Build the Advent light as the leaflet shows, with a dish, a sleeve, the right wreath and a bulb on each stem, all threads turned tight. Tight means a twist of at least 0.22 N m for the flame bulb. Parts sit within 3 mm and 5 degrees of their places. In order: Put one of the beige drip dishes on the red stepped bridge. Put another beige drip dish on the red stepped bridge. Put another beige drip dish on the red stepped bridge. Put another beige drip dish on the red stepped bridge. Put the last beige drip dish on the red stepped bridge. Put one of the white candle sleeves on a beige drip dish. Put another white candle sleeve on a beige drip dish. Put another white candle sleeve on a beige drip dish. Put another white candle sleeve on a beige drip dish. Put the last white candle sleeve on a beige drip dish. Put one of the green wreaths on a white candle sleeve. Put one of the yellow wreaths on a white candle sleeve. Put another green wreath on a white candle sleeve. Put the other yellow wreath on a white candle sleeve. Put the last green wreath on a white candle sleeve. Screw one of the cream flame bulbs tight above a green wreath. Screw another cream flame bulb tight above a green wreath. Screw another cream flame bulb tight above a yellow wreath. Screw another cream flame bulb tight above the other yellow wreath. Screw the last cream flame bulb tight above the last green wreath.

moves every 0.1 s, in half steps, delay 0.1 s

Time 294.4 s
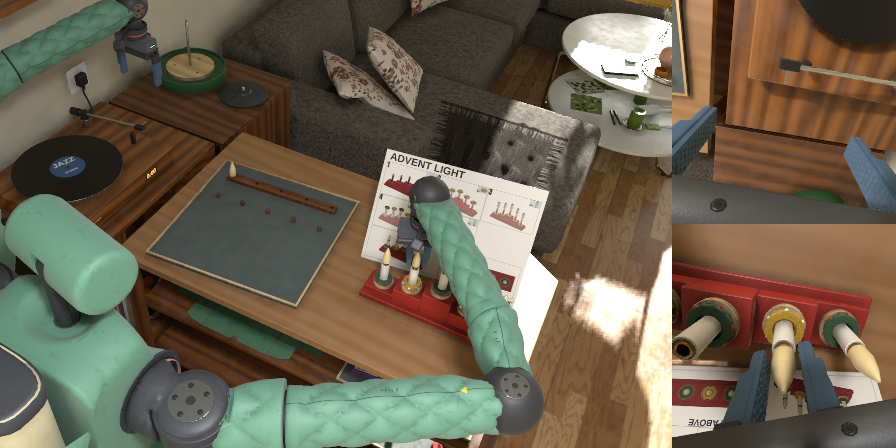C543 R568803541500600500400500508026e590757416 L382768679500600500413500550110e294739591

hold
hold
R500498497500508500500
R500498497500544500500
R500498497500584500500e499498514
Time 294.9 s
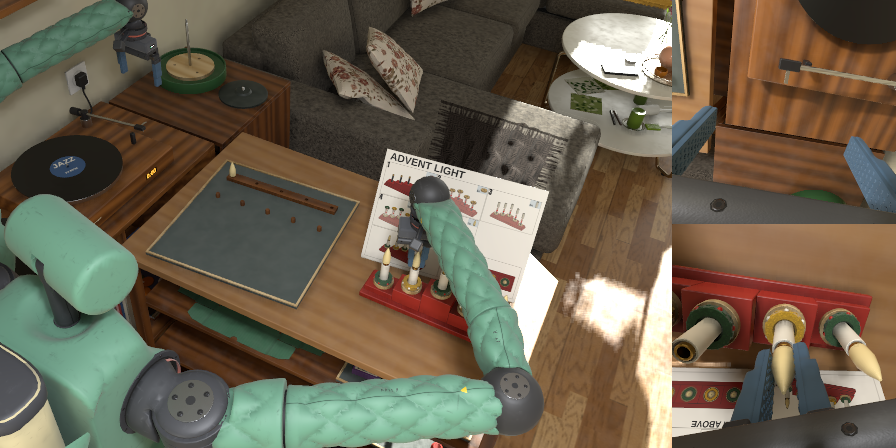C543 R568803541500600500401500516018e590757416 L382768679500600500413500550110e294739591

R500498497500602500500
R500498497500604500500
R500498497500604500500e499498514
R500498497500604500500
R500498497500604500500
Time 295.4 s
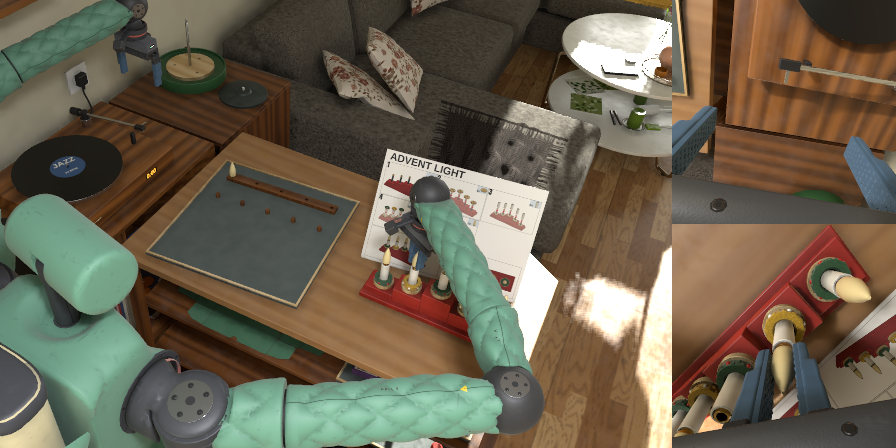C543 R568803541500600500465500594018e590756416 L382768679500600500413500550110e294739591

R500498497500604500500e499498514
R502498499502606499500
R502498499502608499500
R500498497500606500500e499498514
R500498497500604500500
